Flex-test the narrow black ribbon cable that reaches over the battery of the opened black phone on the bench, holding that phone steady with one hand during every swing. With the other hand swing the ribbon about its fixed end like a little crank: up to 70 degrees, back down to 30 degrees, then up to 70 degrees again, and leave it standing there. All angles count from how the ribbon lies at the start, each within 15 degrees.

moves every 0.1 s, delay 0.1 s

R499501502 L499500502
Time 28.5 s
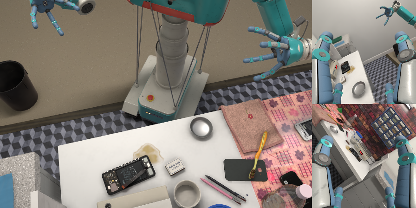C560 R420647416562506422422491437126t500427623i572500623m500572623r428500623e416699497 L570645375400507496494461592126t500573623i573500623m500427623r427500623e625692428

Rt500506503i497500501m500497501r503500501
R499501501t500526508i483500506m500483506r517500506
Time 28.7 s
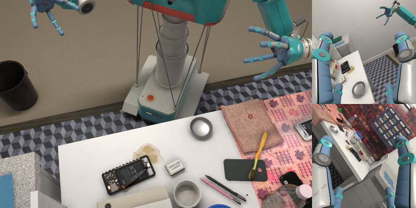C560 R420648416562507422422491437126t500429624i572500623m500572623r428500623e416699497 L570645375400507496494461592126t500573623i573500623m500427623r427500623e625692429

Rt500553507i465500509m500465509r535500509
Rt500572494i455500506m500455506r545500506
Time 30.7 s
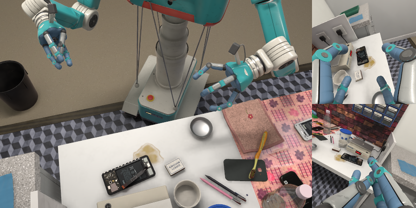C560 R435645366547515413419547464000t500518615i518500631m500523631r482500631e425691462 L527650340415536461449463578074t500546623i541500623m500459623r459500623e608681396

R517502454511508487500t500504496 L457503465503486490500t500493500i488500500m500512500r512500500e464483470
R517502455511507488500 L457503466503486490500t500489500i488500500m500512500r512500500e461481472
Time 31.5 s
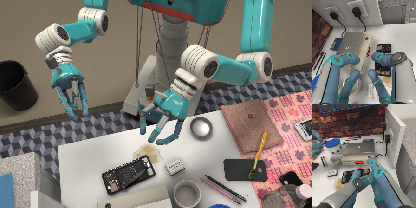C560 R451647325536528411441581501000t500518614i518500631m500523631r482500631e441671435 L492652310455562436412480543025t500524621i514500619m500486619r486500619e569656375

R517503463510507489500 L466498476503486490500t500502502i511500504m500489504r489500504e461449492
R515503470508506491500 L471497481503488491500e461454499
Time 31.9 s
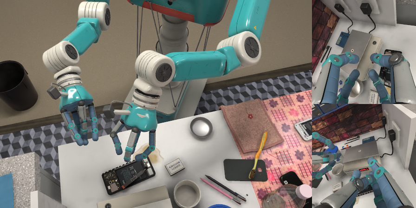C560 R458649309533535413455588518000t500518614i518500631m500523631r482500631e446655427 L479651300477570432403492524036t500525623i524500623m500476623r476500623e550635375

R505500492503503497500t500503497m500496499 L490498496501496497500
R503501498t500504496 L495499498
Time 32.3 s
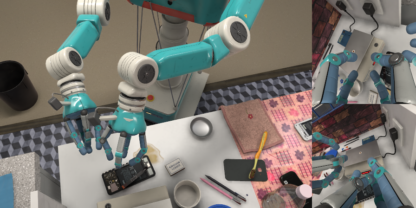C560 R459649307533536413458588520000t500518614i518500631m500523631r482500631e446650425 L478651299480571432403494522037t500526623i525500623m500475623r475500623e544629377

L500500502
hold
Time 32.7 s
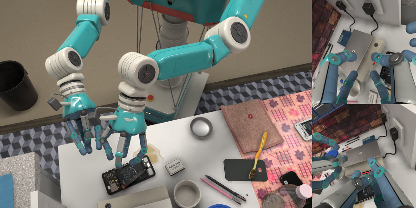C560 R459649307533536413458588520000t500518614i518500631m500522631r482500631e446650425 L478651299480571432403494522038t500526623i526500623m500474623r474500623e544630377

Rt500503497
R500500504
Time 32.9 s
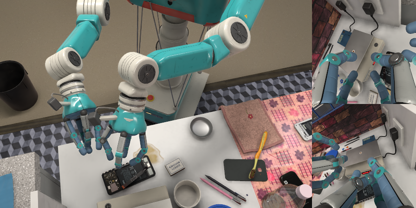C560 R459649307533536413458588520000t500518614i518500631m500522631r482500631e446650425 L478651299480571432403494522038t500526623i526500623m500474623r474500623e544630377

R499500505 L499500502
R499500505
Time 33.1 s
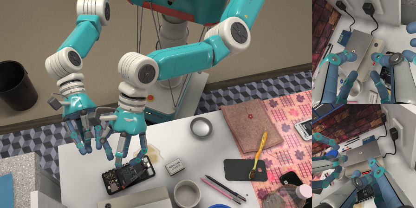C560 R459649307533536413458588520000t500517614i518500631m500522631r482500631e446651425 L478651299480571432403494522038t500526623i526500623m500474623r474500623e544630377

L499499502
hold
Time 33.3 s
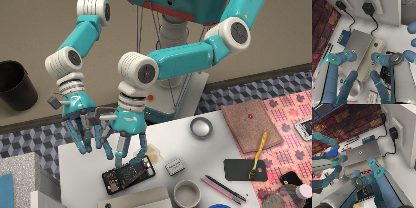C560 R459649308533536413458588520000t500518614i518500631m500522631r482500631e446651425 L478651299480571432403494522038t500526623i526500623m500474623r474500623e544630377

R500500503
R500501503 L499501501
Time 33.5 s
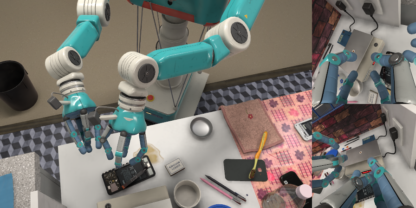C560 R459649308533536413458588520000t500518614i518500631m500522631r482500631e446651425 L478651299480571432403494522038t500526623i526500623m500474623r474500623e544630377

R500505503e503498497 L499505501e508503496
R500512502e503505496 L499512501e510507493
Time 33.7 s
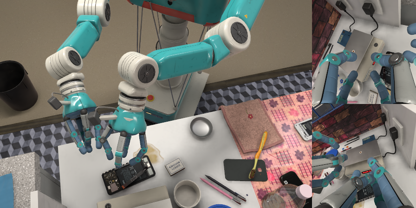C560 R459651308533536413458588520000t500518614i518500631m500522631r482500631e446652426 L478652299480570432403494522038t500526623i526500623m500474623r474500623e545630376

R499519502m500496499e503514496 L499519501e511513492
R499523502e504518496 L498524501e511518492
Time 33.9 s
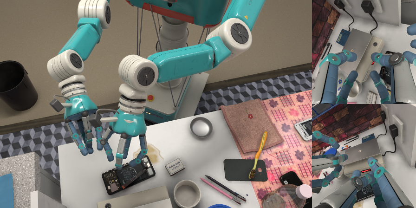C560 R459654307533536413458588520000t500518614i518500631m500522631r482500631e446656425 L478656299480571432403494522038t500526623i526500623m500474623r474500623e546632375

R499526502e504519496 L499526501e511520492
R500523502500500500500m500495499e503518496 L499523501e510521492
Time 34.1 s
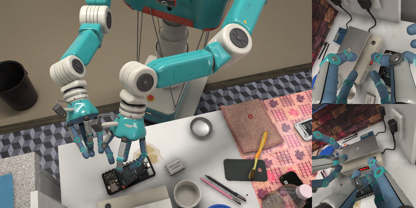C560 R459661307533536413458588521000t500518614i518500631m500522631r482500631e446662425 L478663299480571432403494522038t500526623i526500623m500474623r474500623e547636374

R500521503e503518495 L500520501e509520492
R499520503e503518496 L499520502e509519493
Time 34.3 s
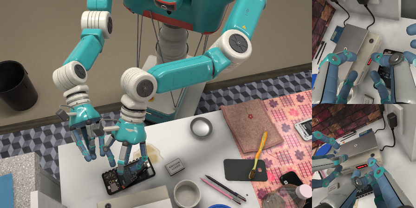C560 R459665307533536413457588521000t500518614i518500631m500522631r482500631e446668425 L478666299480571432403494522038t500526623i526500623m500474623r474500623e548640373

R499519502e503517495 L499519501e509519493
R499519502e503518495 L499519501e508520492
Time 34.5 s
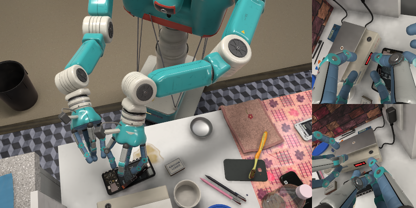C560 R459669307533536413457588521000t500518614i518500631m500522631r482500631e446673424 L478671299480571432403494522038t500526623i526500623m500474623r474500623e549644371

R500519502e503519495 L499520501501500500500e509521492
R500519502e503519495 L500519501e509520492
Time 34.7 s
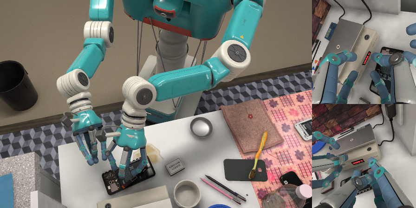C560 R459674307533536413458588521000t500518614i518500631m500522631r482500631e446679424 L478675299480571432403494522038t500526623i526500623m500474623r474500623e549648370

R500520502e503519495 L500520501e510521492
R500518502m500496499e503519495 L499519502e509520492
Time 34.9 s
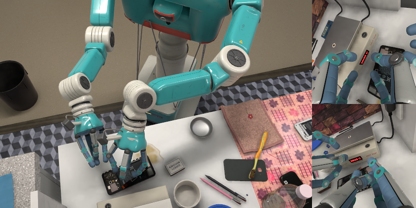C560 R459678307533536413458588521000t500518614i518500631m500522631r482500631e446684424 L478680299480571433403494522038t500526623i526500623m500474623r474500623e550652369

R499518502e503519495 L499517501e509519492
R499517502e503519495 L500517501e509519492
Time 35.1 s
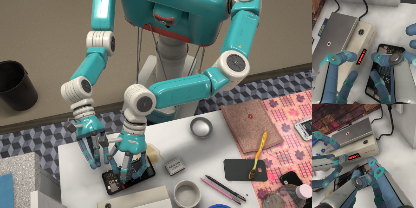C560 R459682307533536413457588521000t500518614i518500631m500522631r482500631e446690423 L478684299480571433403494522038t500526623i526500623m500474623r474500623e551656367

R500515502m500495499e502519495 L500515502499500500500e510517492
R500510503e502517494 L499510502e510514492
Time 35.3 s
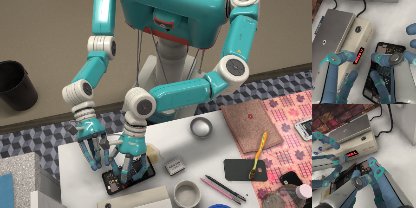C560 R459686308533536413457588521000t500518614i518500631m500522631r482500631e446695422 L478688299480571432403494522038t500526623i526500623m500474623r474500623e552659366

Rm500498500e502507495 L499504502e508507495
L499499501e508501498
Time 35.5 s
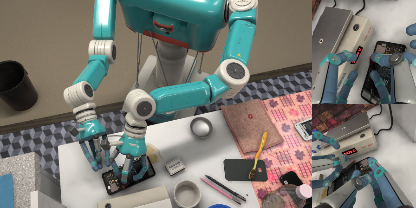C560 R459687308533537413458588521000t500518614i518500631m500522631r482500631e446698422 L478689299480571432403494522038t500526623i526500623m500474623r474500623e552660365

R500497502499500500500
Rm500496499
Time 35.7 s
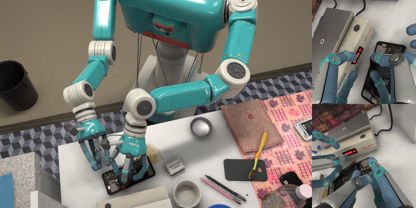C560 R459686308532536412457588520000t500518614i518500631m500523631r482500631e446698422 L478687299480570432403494522038t500526623i526500623m500474623r474500623e552659365

L499502501
hold
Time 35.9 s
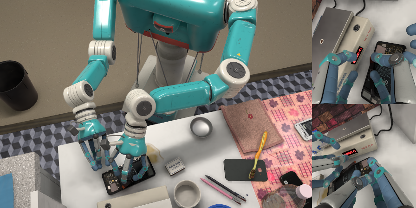C560 R459686308533536413457588520000t500518614i518500631m500522631r482500631e446698422 L478688299480571432403494522038t500526623i526500623m500474623r474500623e552660365

R501503501m500496499 L497502499
R502506498m500495499 L495505496
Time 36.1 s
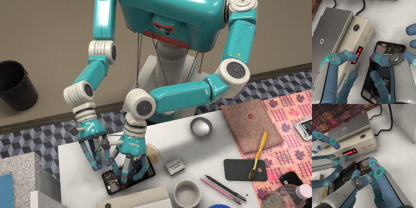C560 R459687307533536413458588520000t500518614i518500631m500522631r482500631e446698422 L477689299480571432403494522038t500526623i526500623m500474623r474500623e552660365

R503510495 L491509492
R504512493 L488511489500501499500
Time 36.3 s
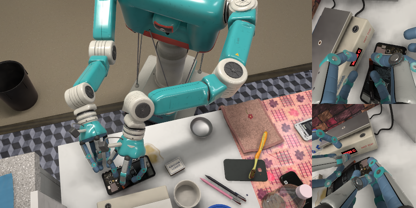C560 R460689306533536413458588520000t500518614i518500631m500522631r482500631e447697421 L475691296480571432403494522038t500526623i526500623m500474623r474500623e549660366

R504513494 L488514491501501499500
R502513497 L493514495
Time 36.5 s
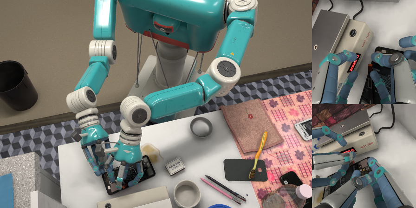C560 R461692304533536413458588520000t500518614i518500631m500522631r482500631e447696421 L473693294480572433403495523038t500526623i526500623m500474623r474500623e544661368

R501511499 L497513498
R500509500 L499511500
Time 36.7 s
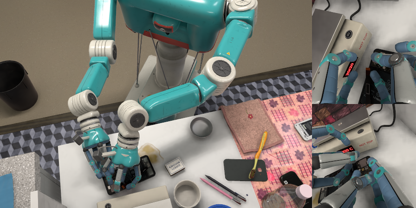C560 R461694303533536413458588520000t500518614i518500631m500522631r482500631e447696421 L473696294480572433403495523038t500526623i526500623m500474623r474500623e543662369

R500507501 L499508501
R500506502m500496499 L500505501t500499500i499500500m500501500r501500500
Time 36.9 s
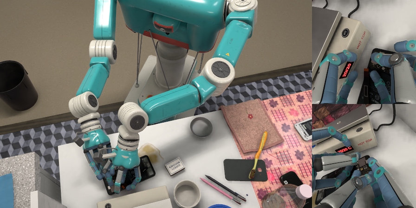C560 R461694303532535412457588520000t500517614i518500631m500520630r482500631e447696421 L472697294480571433403495523038t500526623i526500623m500474623r474500623e543663369

R500506502t500503496m500496499 L500504501t500498499i497500499m500503499r503500499
R500506502501500499500m500497500 L501503501t500499500i499500500m500501500r501500500
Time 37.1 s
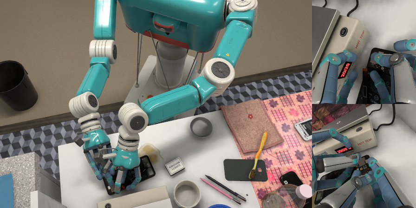C560 R461695303532535412457588520000t500516614i518500631m500519630r482500631e447697421 L473698294480571433403495523035t500524623i524500623m500476623r476500622e543664369

L501503501t500496500i496500500m500504500r504500500
Rm500497500 L502504501
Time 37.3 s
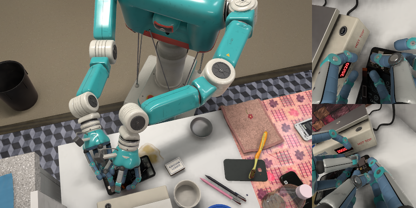C560 R461695303532535412458588520000t500515615i518500631m500519630r482500631e447697421 L473698294480571433403494523034t500523623i524500623m500476623r477500622e544664368

Rt500504495m500500501 L502504502t500496500i496500500m500504500r503500500
L502504501t500496500i496500500m500504500r503500500
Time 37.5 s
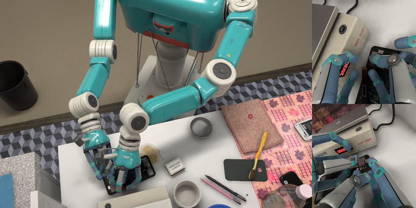C560 R461695303532535412458588520000t500515615i518500631m500519631r482500631e447697421 L473699295480571433403494523029t500521623i521500623m500479623r481500622e545664368

L502504501t500496500i496500500m500504500r502500501
Rt500505494m500503501 L502504501t500496500i496500500m500504500r502500501
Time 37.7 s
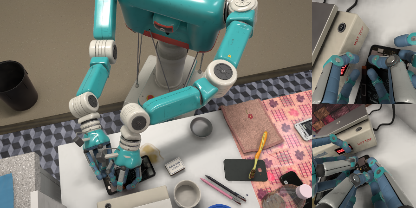C560 R461695303532535412458589520000t500513615i518500631m500519631r482500631e447697421 L474699295480572433403494523024t500518623i519500623m500481623r484500622e545665368

Rm500502500 Lt500496500i496500500m500504500r502500501
Lt500496500i496500500m500504500r501500501
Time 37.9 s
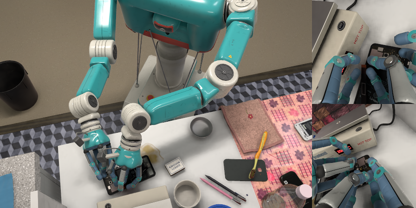C560 R461695303532535412458589520000t500512615i518500631m500519631r482500631e447697421 L474700295480572433403495523019t500516623i517500623m500483623r487500622e546665367

Lt500499499i498500499m500502499r499500500
Rt500506493m500503501 Lt500498498i495500497m500505497r503500498
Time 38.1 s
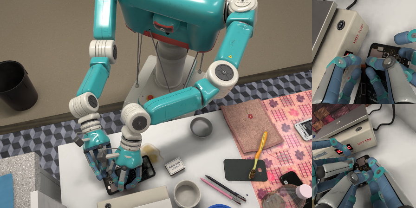C560 R461695303532535412458589520000t500512615i518500631m500518631r482500631e447697421 L474700295480572433403495523016t500514623i515500623m500484623r487500622e546665367

Rt500506492m500502500
Rt500505493m500504501 L500498500499499501500t500497499i495500498m500506498r504500499
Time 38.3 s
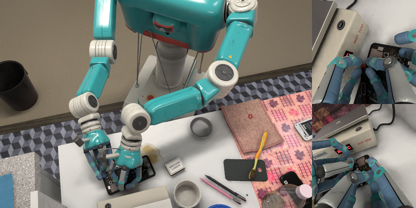C560 R461695303532535412458588520000t500513613i518500631m500517631r482500631e447697421 L474700295480572433403494523012t500513621i512500620m500487621r488500621e546665367

Rm500505501 L500494501499496502500
Rt500505495m500505501 L502488503498493503500i498500500
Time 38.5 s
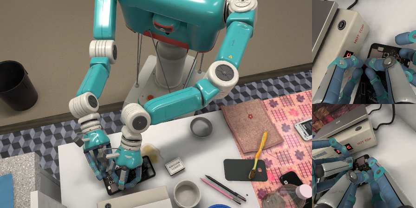C560 R461695303533535412458588520000t500512613i518500631m500517631r482500631e447697421 L475698295482571432402493519009t500511621i510500620m500488621r488500622e546665367

Rt500506495m500504501 L503483505496491505500
Rt500507494 L506480506495488507500
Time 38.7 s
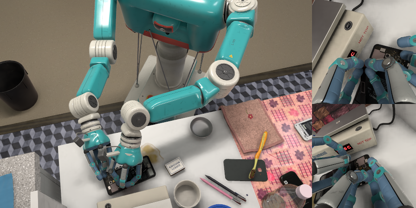C560 R461695303533535412458589520000t500512614i518500631m500517631r482500631e447697421 L475695296483568429401490514009t500511621i509500620m500489621r489500622e547663367

L509478508495486508500r504500498
Rm500503500 L511479511495486510500
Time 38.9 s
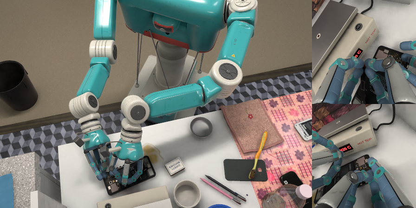C560 R461695303533535412458589520000t500512614i518500631m500518631r482500631e447697421 L478689298487564424402483502009t500511621i509500620m500489621r489500622e549662366

Rt500506494 L513481512496487512500
Rm500505500 L515485513496489514500
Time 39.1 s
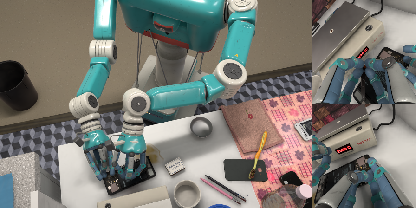C560 R461695303533535412458589520000t500513613i518500631m500517630r482500631e447697421 L481685300488560421404473493009t500511621i509500620m500489621r488500622e553661365

Rm500506501 L516488514496490514500
L515491513497491513500
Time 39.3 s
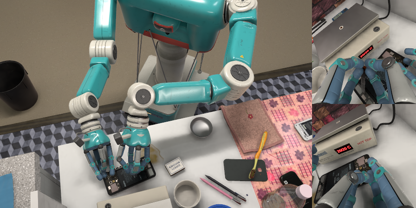C560 R461695303533535412458589520000t500514612i518500631m500517630r482500631e447697421 L484683303488557419407465489008t500511621i509500620m500489621r488500622e558662363

Rm500507501 L512494511497492512500
Rt500504495 L509497508498494509500
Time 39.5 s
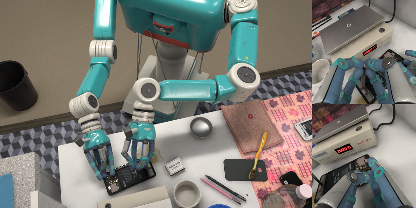C560 R461695303533535412458589520000t500514612i518500631m500517630r482500631e447697421 L487681305487554417413454484008t500511621i509500620m500489621r488500622e562663363

Rt500504496m500507502 L506498506500496506500
Rm500509503 L502500503
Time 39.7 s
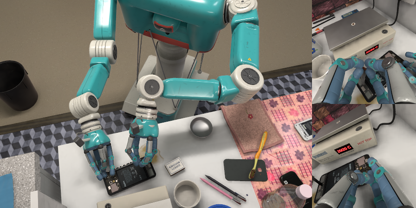C560 R461695303533535412458589520000t500514611i518500631m500518630r482500631e447697421 L489681306488554417415451481008t500511621i509500620m500489621r488500622e564663362

Rm500508502 L498501499500501499500
Rt500502497m500505501 L494502496500503495500
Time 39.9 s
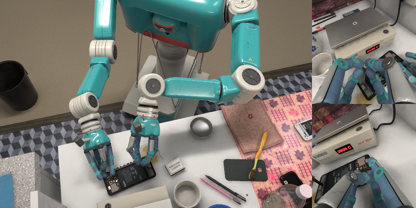C560 R461695303533535412458589520000t500514612i518500631m500518631r482500631e447697421 L488681306487554417414453483008t500511621i509500620m500490621r488500622e564663362

Rt500504495 L491503494501504492500
Rt500503497 L488506492502506490500
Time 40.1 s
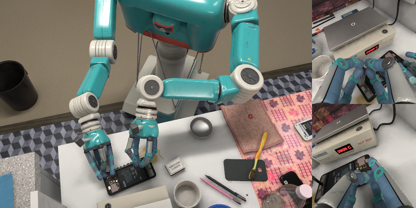C560 R461695303533535412458589520000t500514612i518500631m500518630r482500631e447697421 L486682304488555417410459485008t500511621i509500620m500489621r488500622e561663363

Rt500504496m500505501 L486508490503508489500
Rt500504497 L485510490504509488500
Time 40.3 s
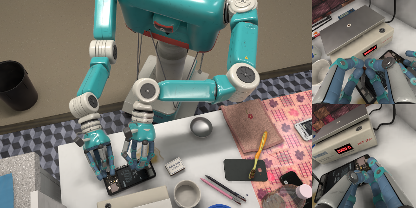C560 R461695303533535412458589520000t500513612i518500631m500517630r482500631e447697421 L483683302488558420406467490008t500511621i509500620m500489621r488500622e558662363

L486512490504509487500
Rm500504501 L487512491503508489500
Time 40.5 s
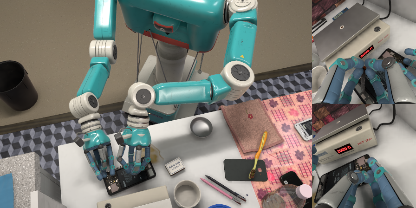C560 R461695303533535412458589520000t500514612i518500631m500518630r482500631e447697421 L480686299489562422403476495009t500511621i509500620m500489621r489500621e554661365

Rt500503496m500505501 L490512493502507492500
L493509495502506494500t500499500
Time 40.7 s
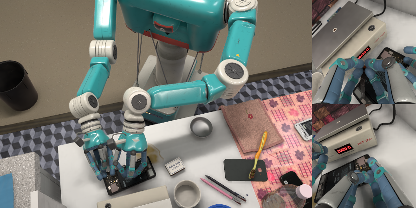C560 R461695303533535412458589520000t500514612i518500631m500518630r482500631e447697421 L479688298488563423402481499009t500511621i509500620m500489621r489500621e551661366

L495506497502504496500r503500499
L497503499m500503499
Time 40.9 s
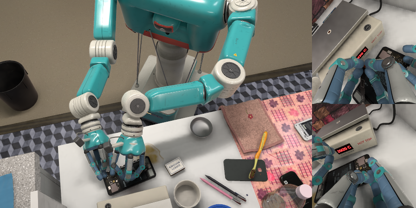C560 R461695303533535412458589520000t500514611i518500631m500517630r482500631e447697421 L477690297488565425401484502008t500510621i509500620m500488622r490500621e549661366

L499501500500501500500i499500500r503500499
hold
